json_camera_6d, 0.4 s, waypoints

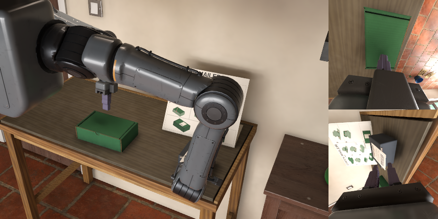R 96 201 1220, 10 -2 99, -8 100 3, 26. L -249 -12 1481, -8 91 41, -45 33 -83, 0. Base. Camera 927, 2 -85 -52
{"right": {"position": [0.096, 0.201, 1.220], "rotation": [0.992, 0.081, -0.097, -0.079, 0.997, 0.025], "gripper": 0.026}, "left": {"position": [-0.249, -0.012, 1.481], "rotation": [0.889, 0.252, -0.382, -0.450, 0.331, -0.829], "gripper": 0.000}, "base": [0.000, 0.000, 0.000]}

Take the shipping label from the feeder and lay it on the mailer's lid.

{"right": {"position": [0.093, 0.219, 1.240], "rotation": [0.992, 0.085, -0.092, -0.034, 0.889, 0.458], "gripper": 0.026}, "left": {"position": [-0.250, -0.012, 1.481], "rotation": [0.889, 0.252, -0.382, -0.450, 0.331, -0.829], "gripper": 0.000}, "base": [0.000, 0.000, 0.000]}
